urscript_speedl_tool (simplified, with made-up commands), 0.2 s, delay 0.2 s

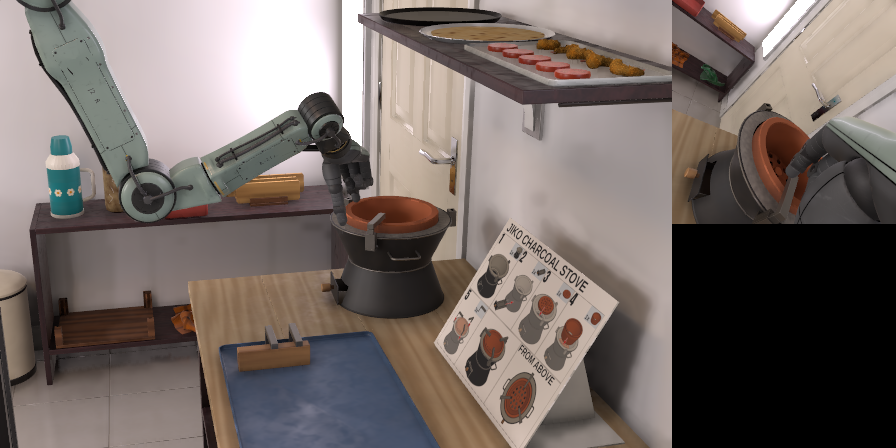R 27 589 1801, 18 98 6, 26 -10 96, 65, tips 19 -1 149, 19 114 151, 8 53 89, -13 48 80. Base. Camera 860, 0 33 94, 100 0 0

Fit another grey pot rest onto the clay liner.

speedl(in_tool([0.129, -0.185, 0.031, -0.10, -0.23, -0.48]), a=5)
rq_move(109)
set_thumb([0.000, 0.000, 0.000])
set_index([0.000, 0.000, 0.000])
set_middle([0.000, 0.000, 0.000])
set_ring([0.000, 0.000, 0.000])
set_base([0.000, 0.000, 0.00])
